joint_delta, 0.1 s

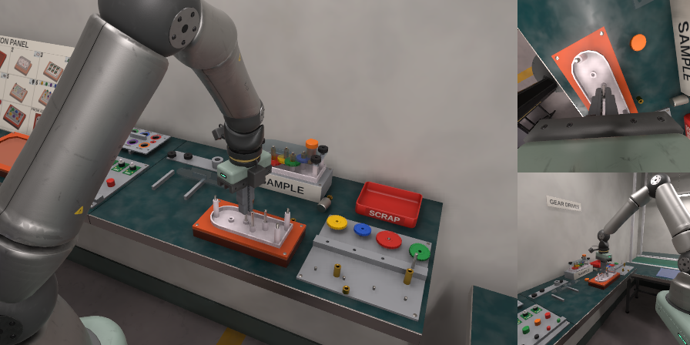R joints 78 31 39 114 -28 44 -58, 358 -336 66, 1 0 -100, 57 -82 1, 5. Torso joints 517. Base. Camera -342 -247 601, 83 -14 -54, -16 -99 0

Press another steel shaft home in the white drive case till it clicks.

R499502499500500499500495 B500500500
